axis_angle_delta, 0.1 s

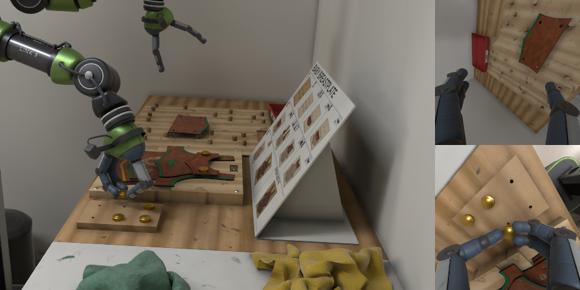R 346 -329 9, 0 0 -100, -77 63 0, 14, tips 0 -16 129, 12 15 130, -12 15 130. L 442 269 196, 58 8 -81, -80 -11 -59, 126, tips 0 75 145, 12 -74 147, -12 -74 147. Base. Camera 465 -1261 453, 6 94 -33, 100 -5 4

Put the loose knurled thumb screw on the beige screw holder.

right position: 0.0 -0.1 -0.7; gripper: 1.0; thumb: 0.0 0.2 -0.1; index: 0.0 -0.2 -0.1; middle: 0.0 -0.1 -0.1
left position: 0.0 0.0 0.0
base: 0.0 0.0 0.0
